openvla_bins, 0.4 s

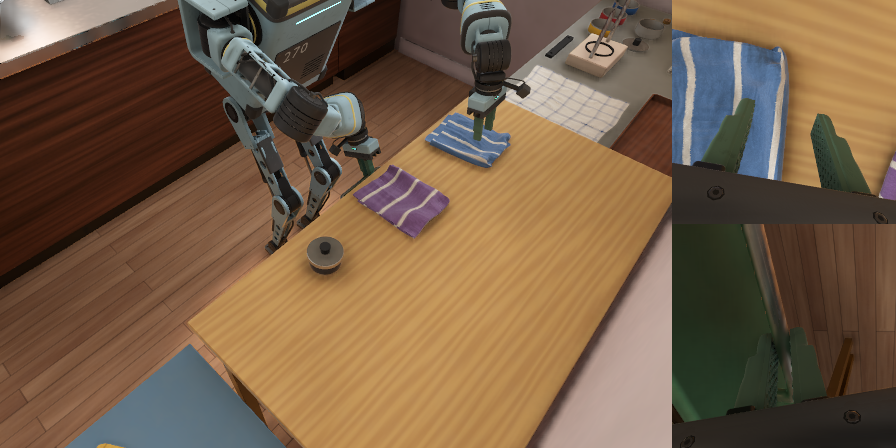R 103 -151 1381, 30 79 53, -68 -21 70, 12. L 396 -251 1196, 13 70 71, -68 58 -45, 46. Base. Camera 1745, 1 -63 -78

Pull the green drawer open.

90 101 149 137 123 135 0 128 128 128 128 128 128 107 128 128 128
